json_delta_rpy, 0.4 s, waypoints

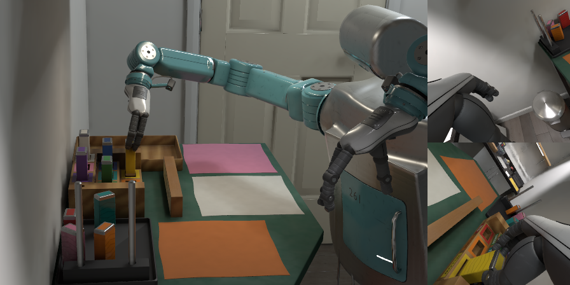R 508 -478 912, 24 1 -97, 34 94 9, 34, tips 15 22 124, 21 70 125, 4 71 125. L 418 221 1043, 0 0 -100, -100 0 0, 96, tips 15 12 123, 21 -106 124, 4 -106 125. Base. Camera 1034 893 1416, -45 -83 -32, -88 47 4

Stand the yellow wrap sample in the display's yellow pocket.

{"right": {"position": {"x": -0.3, "y": -0.2, "z": -10.7}, "rotation": {"roll": 0.0, "pitch": 0.0, "yaw": 0.1}, "grip": 0.19, "thumb": {"thumb_x": 1.1, "thumb_y": 13.2, "thumb_z": -2.7}, "index": {"index_x": -0.3, "index_y": -8.4, "index_z": -2.0}, "middle": {"middle_x": 0.2, "middle_y": -3.5, "middle_z": -0.9}}, "left": {"position": {"x": -0.1, "y": 0.1, "z": 0.1}}}
